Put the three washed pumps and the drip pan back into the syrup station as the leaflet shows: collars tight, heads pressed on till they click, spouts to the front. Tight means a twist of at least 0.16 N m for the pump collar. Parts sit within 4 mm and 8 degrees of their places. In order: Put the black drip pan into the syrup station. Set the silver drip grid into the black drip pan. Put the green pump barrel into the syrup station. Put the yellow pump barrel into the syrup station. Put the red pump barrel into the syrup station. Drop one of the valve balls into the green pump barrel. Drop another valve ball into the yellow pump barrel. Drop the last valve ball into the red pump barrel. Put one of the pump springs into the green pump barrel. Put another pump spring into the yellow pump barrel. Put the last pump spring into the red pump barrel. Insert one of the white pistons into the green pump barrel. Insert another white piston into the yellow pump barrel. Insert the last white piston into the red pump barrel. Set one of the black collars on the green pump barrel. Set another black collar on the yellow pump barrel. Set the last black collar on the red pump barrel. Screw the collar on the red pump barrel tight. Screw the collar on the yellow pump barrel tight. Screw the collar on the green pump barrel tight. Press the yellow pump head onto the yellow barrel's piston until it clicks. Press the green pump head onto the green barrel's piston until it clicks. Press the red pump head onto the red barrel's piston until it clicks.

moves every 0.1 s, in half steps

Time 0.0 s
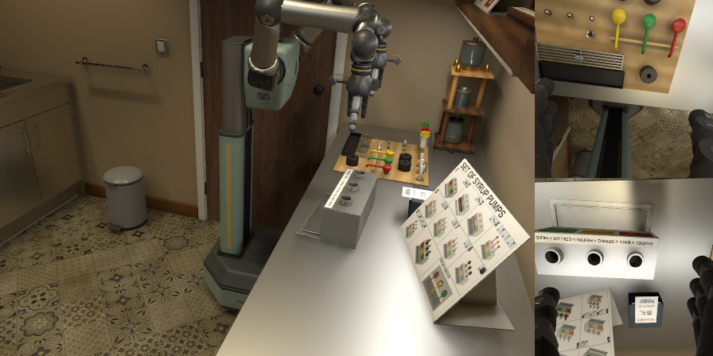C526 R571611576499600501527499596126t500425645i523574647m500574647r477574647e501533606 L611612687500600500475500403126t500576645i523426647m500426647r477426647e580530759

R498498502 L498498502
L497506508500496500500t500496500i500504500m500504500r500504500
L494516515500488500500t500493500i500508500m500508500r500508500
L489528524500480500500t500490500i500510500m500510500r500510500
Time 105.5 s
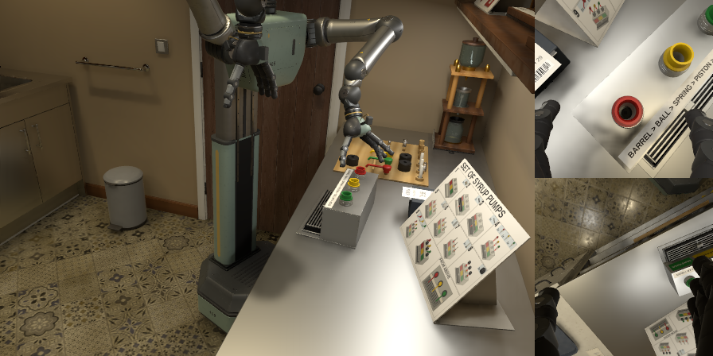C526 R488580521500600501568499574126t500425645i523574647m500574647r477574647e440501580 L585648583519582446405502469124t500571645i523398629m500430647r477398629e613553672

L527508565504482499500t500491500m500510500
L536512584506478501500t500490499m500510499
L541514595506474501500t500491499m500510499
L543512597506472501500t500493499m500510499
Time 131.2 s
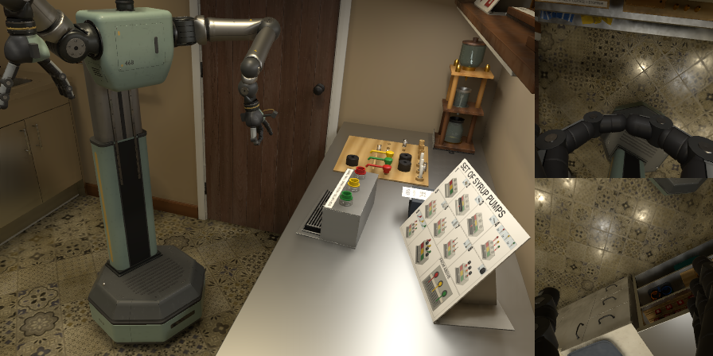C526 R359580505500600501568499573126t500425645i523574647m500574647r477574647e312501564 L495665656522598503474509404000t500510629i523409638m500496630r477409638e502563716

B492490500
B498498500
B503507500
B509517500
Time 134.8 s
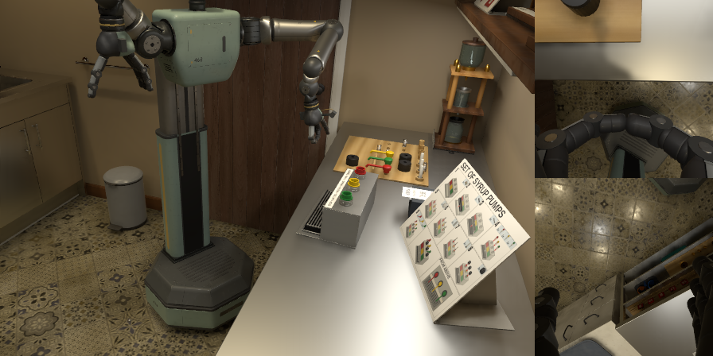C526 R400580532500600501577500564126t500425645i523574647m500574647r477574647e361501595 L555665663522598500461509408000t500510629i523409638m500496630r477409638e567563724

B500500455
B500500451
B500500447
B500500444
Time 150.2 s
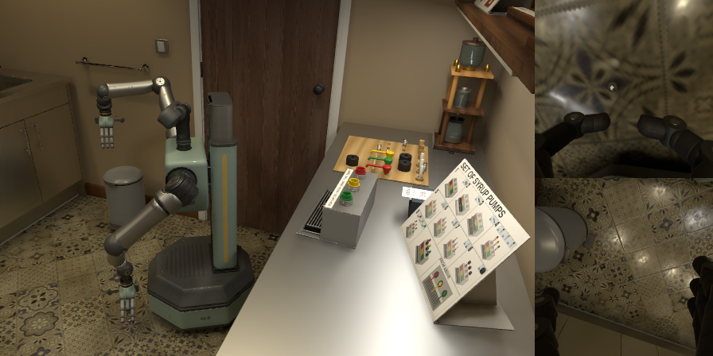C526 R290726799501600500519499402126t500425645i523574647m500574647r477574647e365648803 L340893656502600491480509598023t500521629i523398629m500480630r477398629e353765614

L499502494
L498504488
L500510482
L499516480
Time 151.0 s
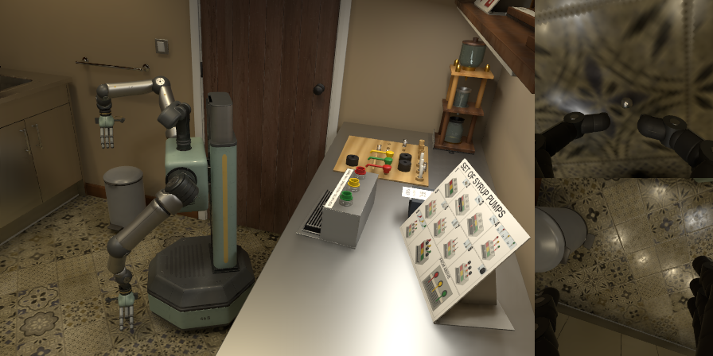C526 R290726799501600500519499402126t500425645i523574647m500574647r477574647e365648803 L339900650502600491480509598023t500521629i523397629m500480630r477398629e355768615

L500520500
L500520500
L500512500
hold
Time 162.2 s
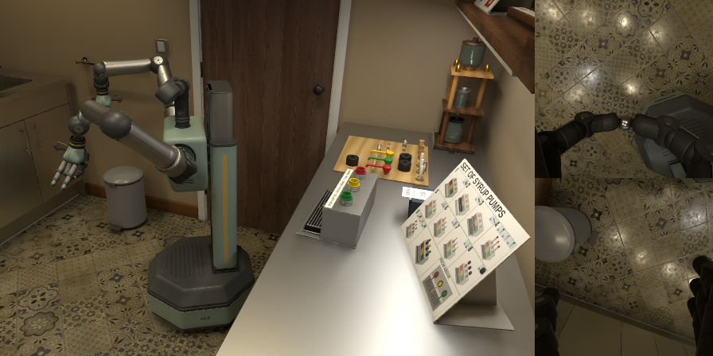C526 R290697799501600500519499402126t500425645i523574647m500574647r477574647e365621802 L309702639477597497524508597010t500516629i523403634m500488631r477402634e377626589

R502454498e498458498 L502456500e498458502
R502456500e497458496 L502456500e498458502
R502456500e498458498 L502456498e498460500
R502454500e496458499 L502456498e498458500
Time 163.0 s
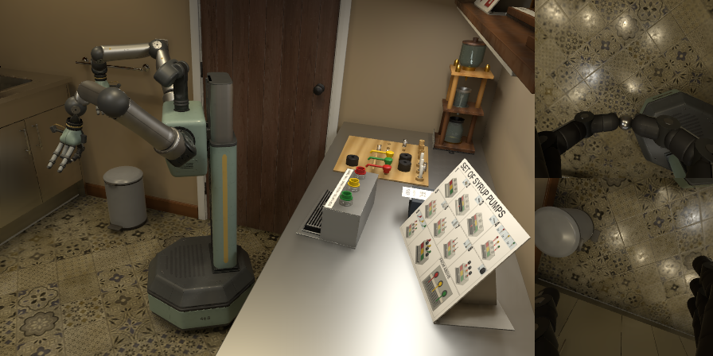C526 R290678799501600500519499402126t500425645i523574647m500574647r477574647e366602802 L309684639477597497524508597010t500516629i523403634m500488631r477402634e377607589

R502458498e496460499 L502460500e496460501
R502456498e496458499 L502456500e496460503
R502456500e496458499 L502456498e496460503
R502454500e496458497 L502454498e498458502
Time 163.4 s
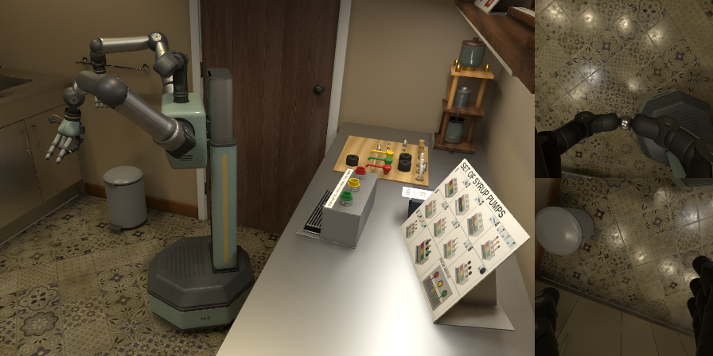C526 R290669799501600500519499402126t500425645i523574647m500574647r477574647e366593802 L309674639477597497524508597010t500516629i523403634m500488631r477402634e377598589

R504456497e496460499 L502458500e498460502
R504458497e496460499 L502460500e496460503
R502460500e496460499 L504462497e496462501
R502458500e496460499 L504458497e498460500
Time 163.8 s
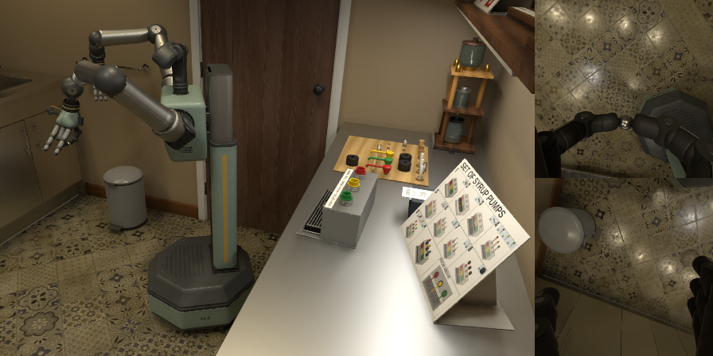C526 R290660799501600500519499402126t500425645i523574647m500574647r477574647e366584802 L309666639477597497524508597010t500516629i523403634m500488631r477402634e377589589

R502454498e496458497 L502456500e498458502
R504454497e496458497 L502456500e496458503
R504454499e496458499 L502456498e496458503
R502458500e496460499 L502458498e496460501
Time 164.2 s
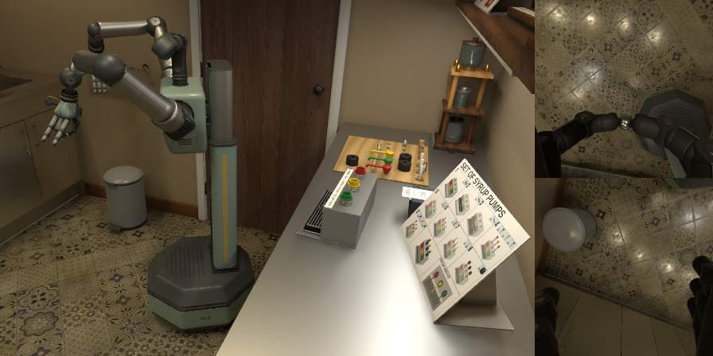C526 R290651799501600500519499402126t500425645i523574647m500574647r477574647e366575802 L309656639477597497524508597010t500516629i523403634m500488631r477402634e377580589

R502458498e496458499 L502458500e496460501
R502456498e496458499 L504456499e496458501
R504454497e496458499 L504456497e498458500
R504454499e496458497 L504456497e498458502
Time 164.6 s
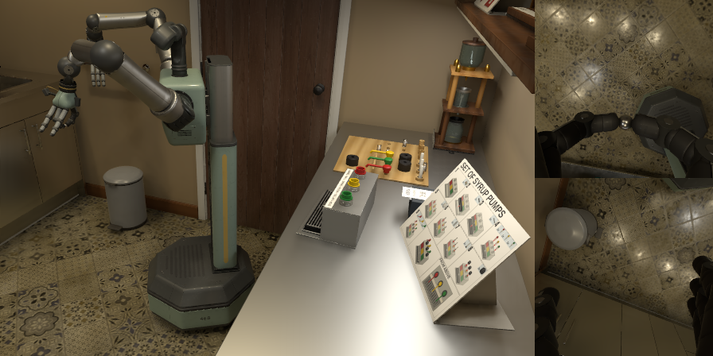C526 R290642798501600500519499402126t500425645i523574647m500574647r477574647e366565802 L309647639477597497524508597010t500516629i523403634m500488631r477402634e377570588

R502456500e496458497 L502456498e498460502
R502458498e496460497 L502458500e496460503
R504460497e496460499 L502460500e496462503
R504460499e496460499 L502460500e496460501
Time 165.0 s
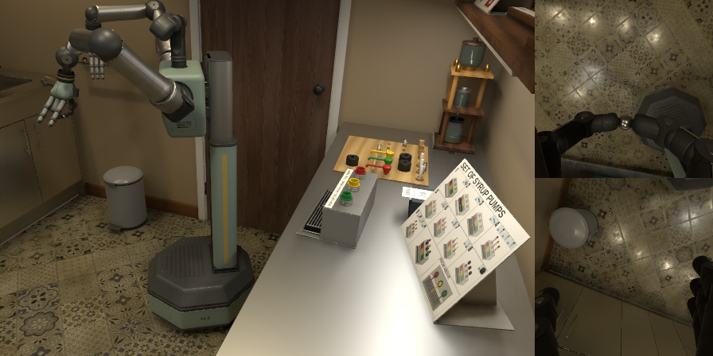C526 R290633799501600500519499402126t500425645i523574647m500574647r477574647e366556802 L309638639477597497524508597010t500516629i523403634m500488631r477402634e377561589

R502462500e496462501 L504464497e496462501
R502468498e495466505 L504470497e494464499
R504474497e494472503 L502476498e494472499
R504482497e496482499 L502482500e496484501
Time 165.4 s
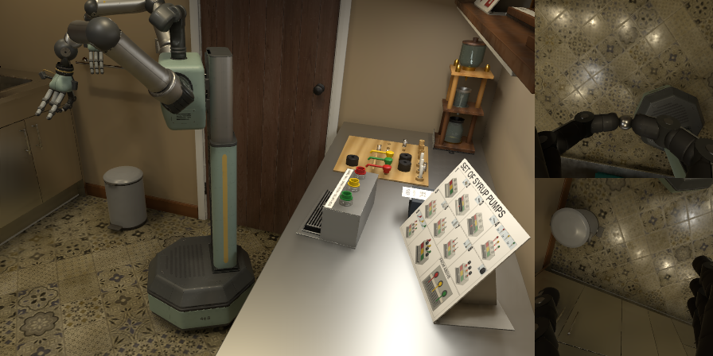C526 R290627799501600500519499402126t500425645i523574647m500574647r477574647e365549803 L309632639477597497524508597010t500516629i523403634m500488631r477402634e377554588

R502488498e496490497 L504488499e498492502
hold
hold
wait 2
L502498498 B500500501
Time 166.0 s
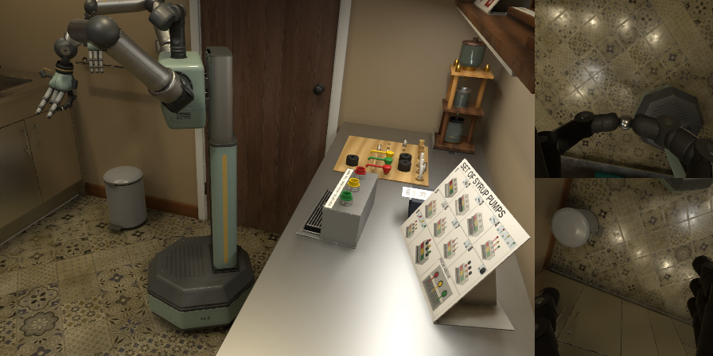C526 R290626798501600500519499402126t500425645i523574647m500574647r477574647e365548803 L309631639477597497524508597010t500516629i523403634m500488631r477402634e377553588

B501501505
B503502510
B504504515
B505505520
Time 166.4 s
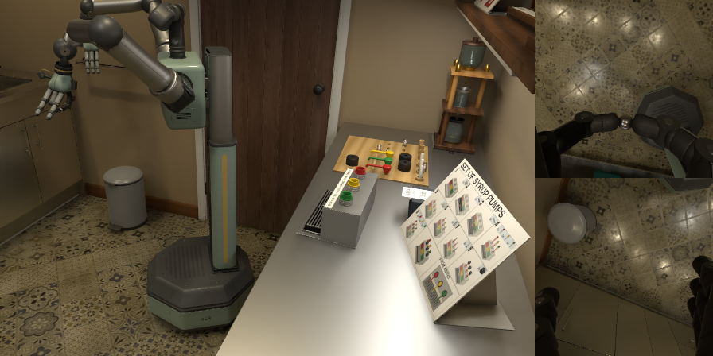C526 R285626793501600499522499403126t500425645i523574647m500574647r477574647e362548800 L310631634477597496521508597010t500516629i523403634m500488631r477402634e379553586

B506505525
B507506530
B508507534
B510509538
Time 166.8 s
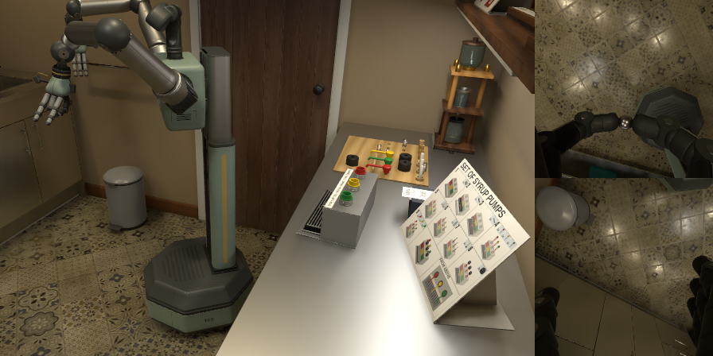C526 R274626775501600500532499405126t500425645i523574647m500574647r477574647e351548791 L314631620478597494512508599010t500516629i523403634m500488631r477402634e387553579

B511510542
B512511547
B512511551
R504496499 B513512555
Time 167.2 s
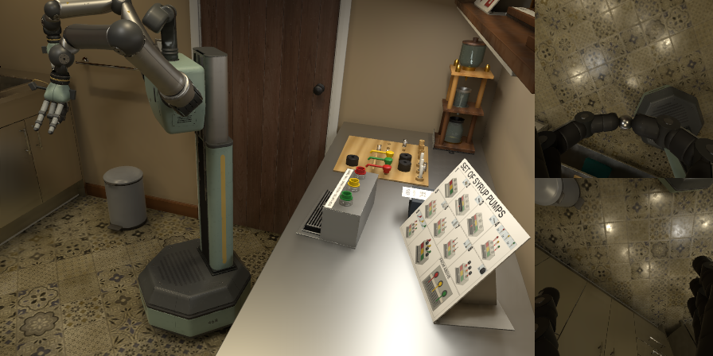C526 R260626746501600500545499411126t500425645i523574647m500574647r477574647e334548774 L322632599479597491497508600010t500516629i523403634m500488631r477402634e400553569

B514513559
B515514562
B515515565
B516516569
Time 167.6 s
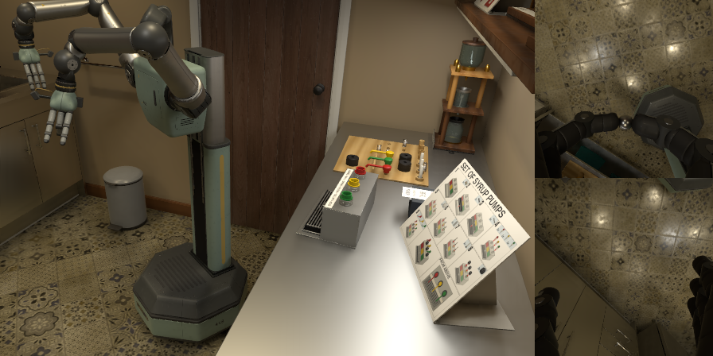C526 R249626707501600500562499421126t500425645i523574647m500574647r477574647e317548749 L338631574481597487478508597010t500516629i523403634m500488631r477402634e419553560

B517516572
B517517574
B518517575
B519518579
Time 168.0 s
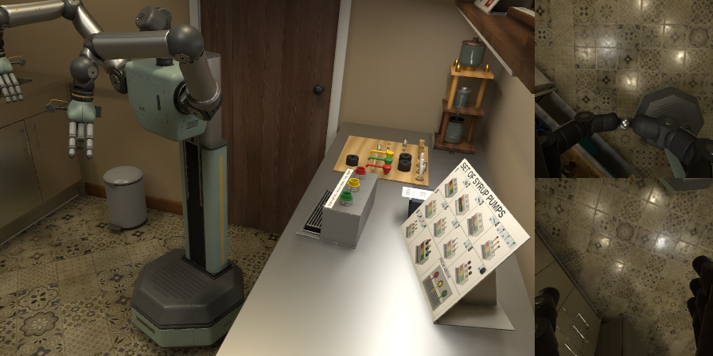C526 R246626658501600500578499437126t500425645i523574647m500574647r477574647e302548714 L363631548484597483456508590010t500516629i523403634m500488631r477402634e445553553

B519518580
B519519583
B519519582
B520520586
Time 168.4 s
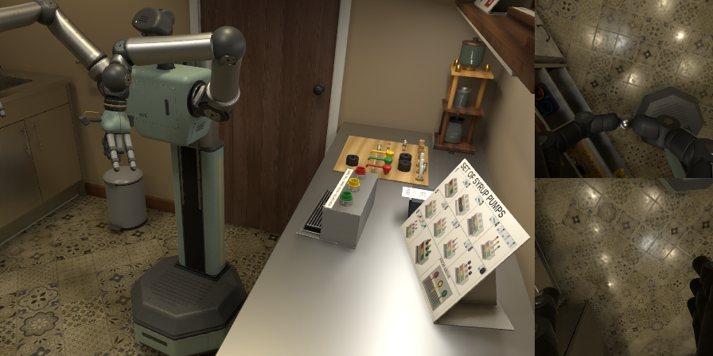C526 R255626604501600501591499459126t500425645i523574647m500574647r477574647e296548674 L396631528489597480435508576010t500516629i523403634m500488631r477402634e474553553

B520520586
B520520586
B520520587
B520520586
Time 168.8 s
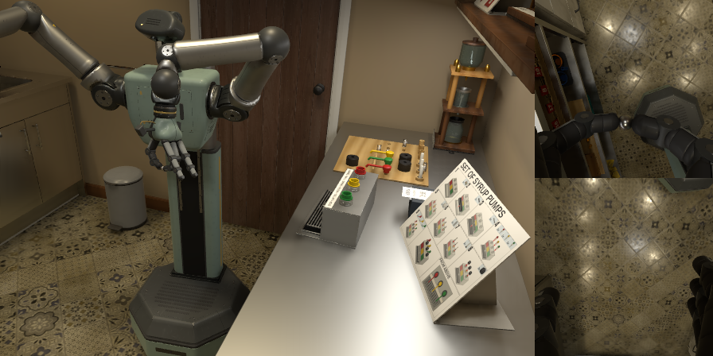C526 R280626552501600501599499484126t500425645i523574647m500574647r477574647e300548630 L436631515495597478418508556010t500516629i523403634m500488631r477402634e504553561

B520520585
B520519585
B519519584
B519519584
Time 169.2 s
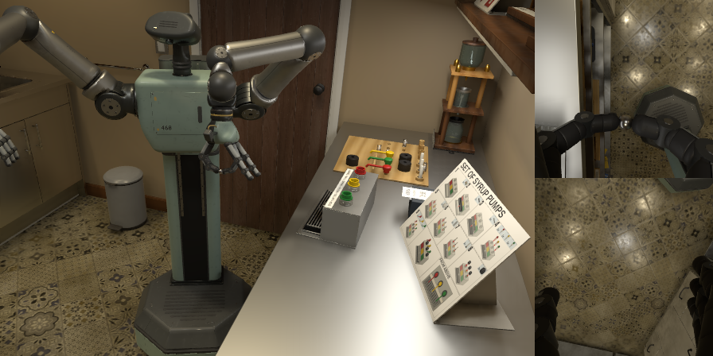C526 R315626510501600501599499510126t500425645i523574647m500574647r477574647e316548590 L476631514501597477406508533010t500516629i523403634m500488631r477402634e530553576

B519519581
B519519581
B519518579
B518517575
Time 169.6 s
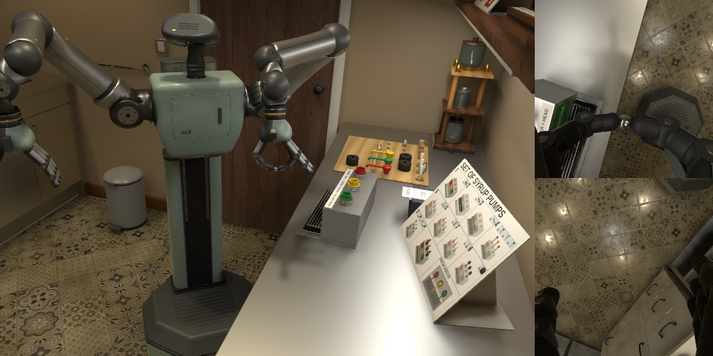C526 R359626479500600501594500534126t500425645i523574647m500574647r477574647e339548557 L513631523506597478401508509010t500516629i523403634m500488631r477402634e551553595

B517517574
B516516571
B516515568
B516515566
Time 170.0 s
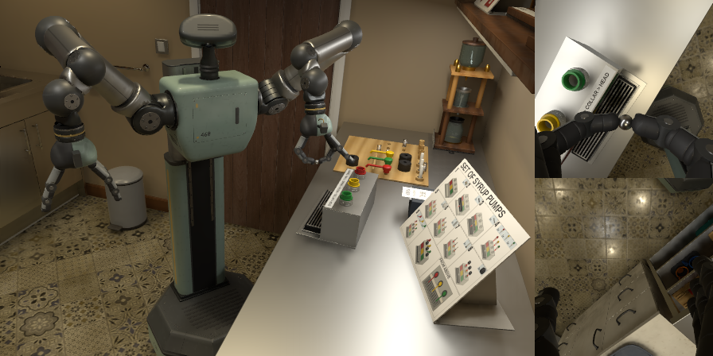C526 R401626462500600501585499553126t500425645i523574647m500574647r477574647e366548534 L543631537511597480401508488010t500516629i523403634m500488631r477402634e565553617

B515514562
B514513558
B513512555
B512511550
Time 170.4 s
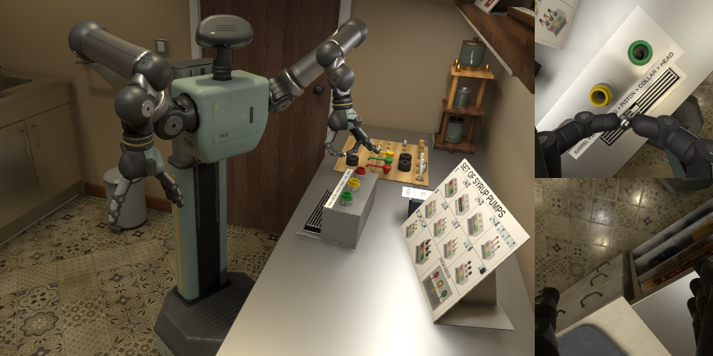C526 R439626455500600501574500567126t500425645i523574647m500574647r477574647e392548519 L565631554514597482405508471010t500516629i523403634m500488631r477402634e572553636

B511510547
B510509542
B509509538
B509508535
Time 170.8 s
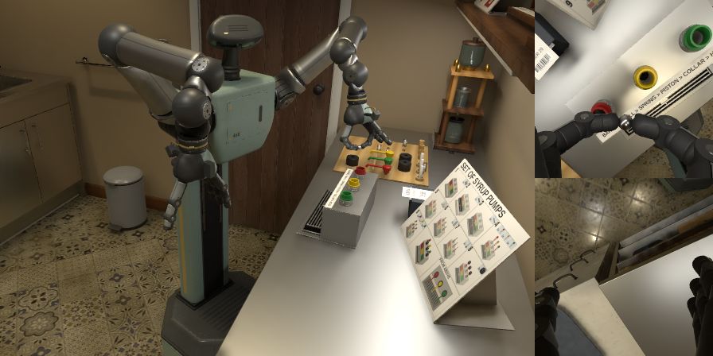C526 R465626454500600501565499576126t500425645i523574647m500574647r477574647e413548511 L578631568516597484409508459010t500516629i523403634m500488631r477402634e575553652

B507506529
B506505524
B505504520
B504503515
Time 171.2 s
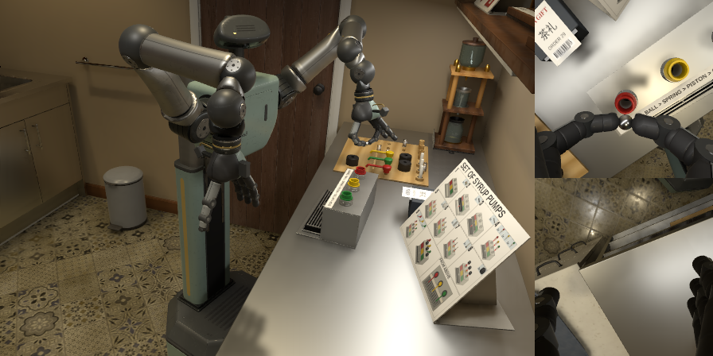C526 R481626455500600501559500580126t500425645i523574647m500574647r477574647e425548508 L585631576517597485412508452010t500516629i523403634m500488631r477402634e577553661

B502502510
B501501505
hold
hold
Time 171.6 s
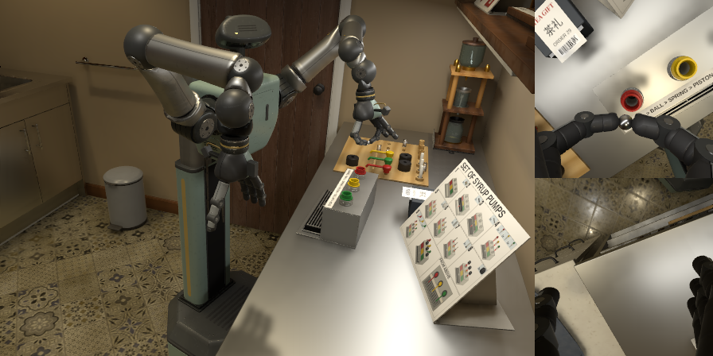C526 R484626455500600501558500581126t500425645i523574647m500574647r477574647e428548507 L586631578518597485413508451010t500516629i523403634m500488631r477402634e577553663

L489506493494502497500
L480516485487504494500
L471524478483506490500
L463530469476506487500
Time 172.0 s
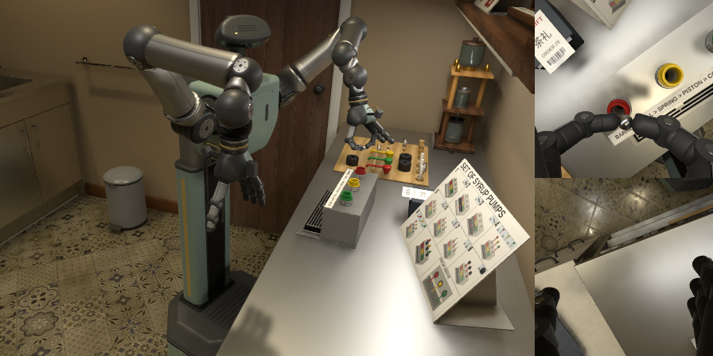C526 R483626455500600501558499581126t500425645i523574647m500574647r477574647e428548507 L581635573523594475412509453010t500516629i523403634m500488631r477402634e578554663

L457536463472508486500
L456538461470508486500
L461540463472508486500
L471536468474508487500e510514472
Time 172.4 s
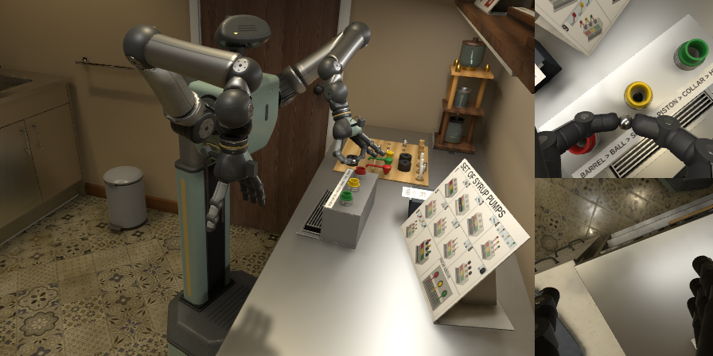C526 R483626455500600501558499581126t500425645i523574647m500574647r477574647e428548507 L573644564530584455410509457010t500516629i523403634m500488631r477402634e581558660

L485532476481506491500
L494524485487504496500
L499512494492502497500
hold
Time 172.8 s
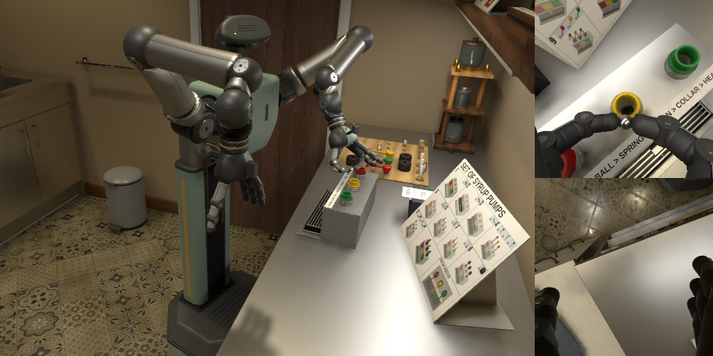C526 R484626455500600501558499581126t500425645i523574647m500574647r477574647e428548507 L572648560532578447410509458010t500516629i523403634m500488631r477402634e583560656

hold
L498498502
hold
L502500498
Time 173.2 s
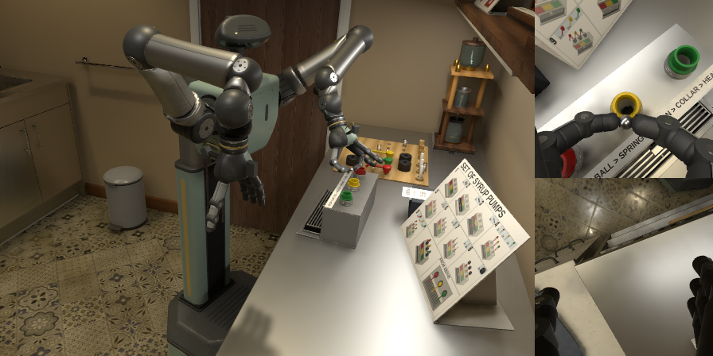C526 R483626455500600501558499581126t500425645i523574647m500574647r477574647e428548507 L572648560532578447410509458010t500516629i523403634m500488631r477402634e583561656

L505500493
L507500489
L506502485
L504504487
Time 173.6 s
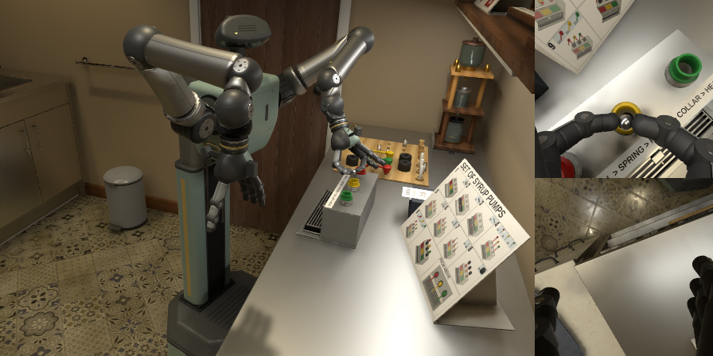C526 R483626455500600501558499581126t500425645i523574647m500574647r477574647e428548507 L574649557533578447410509458010t500516629i523403634m500488631r477402634e583561654

L503506492
L502506498
L500506502t500499499m500501500
L500508502i500499499r500499500
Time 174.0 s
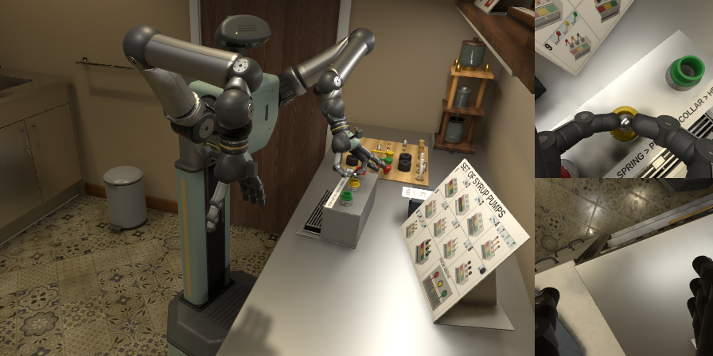C526 R483626455500600501558499581126t500425645i523574647m500574647r477574647e428548507 L574650556532578447410509458010t500516629i523403634m500488631r477402634e584562652

L500510502t500501500i500499500m500499500
hold
Lt500502500i500499499m500499499r500501501
L499498504t500502500i500500501m500499499r500502502
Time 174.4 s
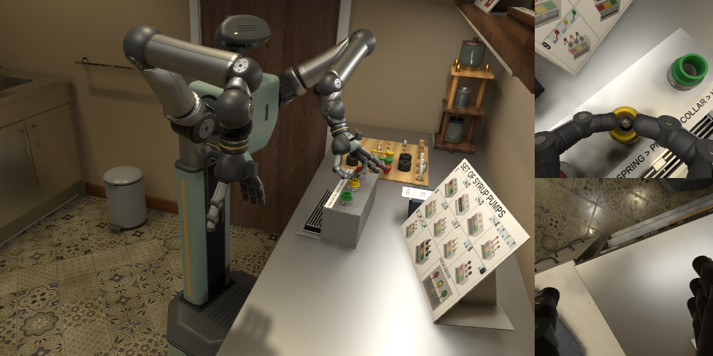C526 R483626455500600501558499581126t500425645i523574647m500574647r477574647e428548507 L574652555532578447410509458013t500517629i523403634m500487631r477402633e585563651

Lt500504500i500497498m500495500r500498498
Lt500503500i500496497m500495500r500496497
Lt500501500i500496496r500495496
Li500497497r500496497
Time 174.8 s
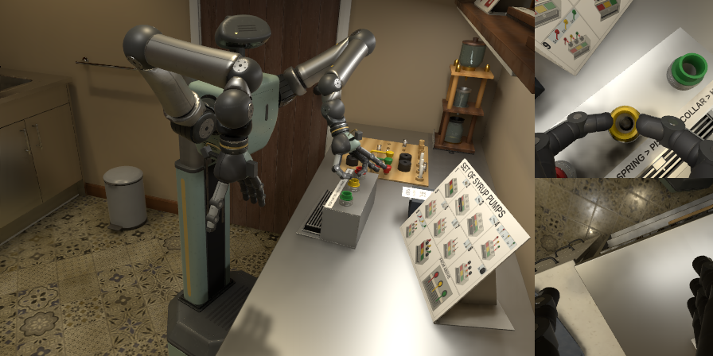C526 R483626455500600501558499581126t500425645i523574647m500574647r477574647e428548507 L574652556532578447410509458020t500520629i523400631m500482631r477399630e585563651

hold
Li500498498r500499499
L501498506
hold
hold
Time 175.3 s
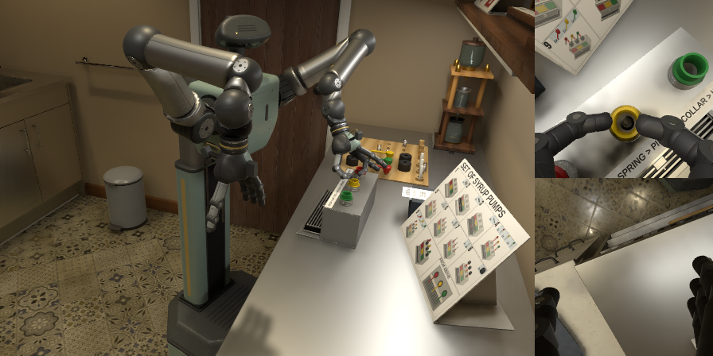C526 R483626455500600501558499581126t500425645i523574647m500574647r477574647e428548507 L574651556532578447410509458020t500520629i523398629m500482631r477398629e585563652

hold
L498498502
R499492504 L498492502
R499482504e506484499 L498482502e500484500
R501468504e506470497 L501470504e502470498
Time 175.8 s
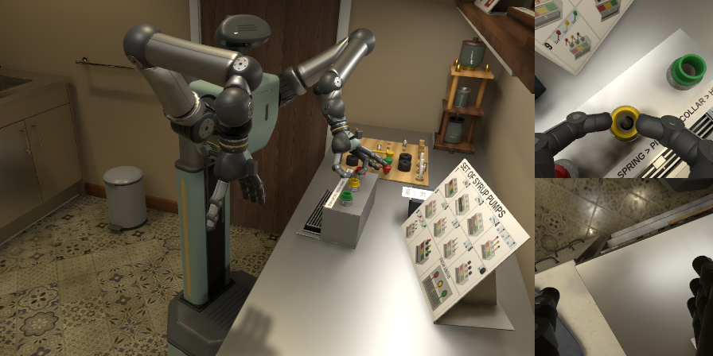C526 R483625455500600501558499581126t500425645i523574647m500574647r477574647e428546507 L574650556532578447410509458020t500520629i523398629m500482631r477397629e584562652

R501458504e505460495 L499460504e502460498
R498454502e506458499 L499454504e500458500
R498446502e508454503 L500446502e499456504
R499452504e508458501 L500452502e500460502
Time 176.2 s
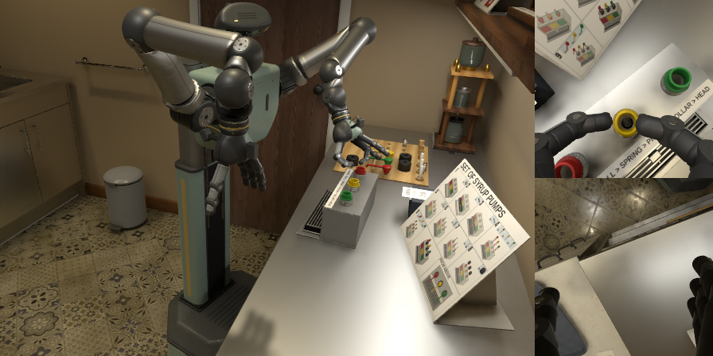C526 R483614455500600501558499581126t500425645i523574647m500574647r477574647e429537508 L574640556532578447410509458020t500520629i523398629m500482631r477397629e584552652

R501456504e506460499 L498458502e502462500
R501458504e506462497 L498460502e502462500
R498460502e506462497 L500460502e502462500
R498460502e506460497 L501460504e502462500
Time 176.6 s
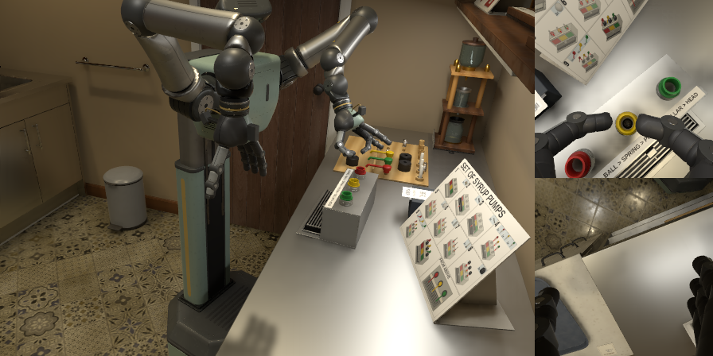C526 R483605455500600501558499581126t500425645i523574647m500574647r477574647e429528508 L574631556532578447410509458020t500520629i523398629m500482631r477397629e584543653

R499456504e506458499 L499458504e502462500
R499458504e506460497 L499458504e502462500
R499458504e506462497 L499460504e502462500
R501458504e506460497 L498458502e502462500
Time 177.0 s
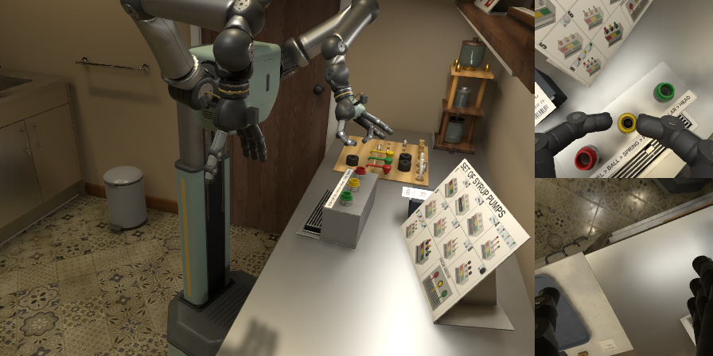C526 R483597455500600501558499581126t500425645i523574647m500574647r477574647e429519508 L574622556532578447410509458020t500520629i523398629m500482631r477397629e584534653

R501458504e506460497 L500460502e502462498
R499458504e506460497 L500458502e502460500
R499458504e506460497 L498458502e502462500
R499460504e506462497 L499462504e502464500
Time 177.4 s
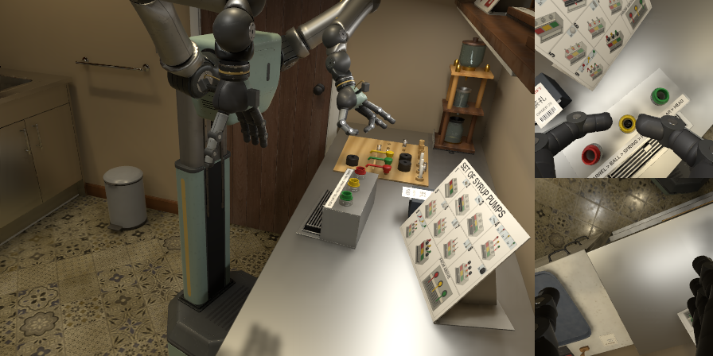C526 R483588455500600501558499581126t500425645i523574647m500574647r477574647e429510508 L574613556532578447410509458020t500520629i523398629m500482631r477397629e584526652

R499460504e506462497 L499462504e502464500
R499464504e505464495 L501464504e502464498
R500470502e503466494 L501470504e505468495
R500480502e503476494 L498480502e505478495
